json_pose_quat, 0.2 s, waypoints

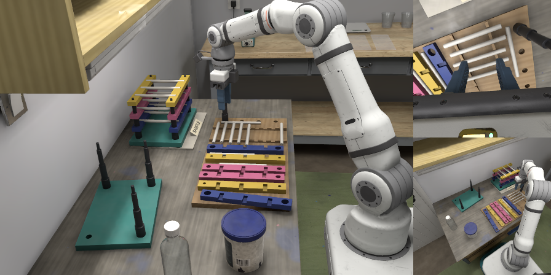R 474 -398 127, 0 1 -100, -24 -97 -1, 43. Base. Camera 307 855 706, 16 -86 -49, -99 -15 -6
{"arm": {"position": [0.474, -0.398, 0.127], "rotation": [0.003, -0.992, 0.123, 0.000], "gripper": 0.043}, "base": [0.000, 0.000, 0.000]}

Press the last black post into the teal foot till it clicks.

{"arm": {"position": [0.457, -0.447, 0.124], "rotation": [0.000, -0.992, 0.123, 0.000]}}
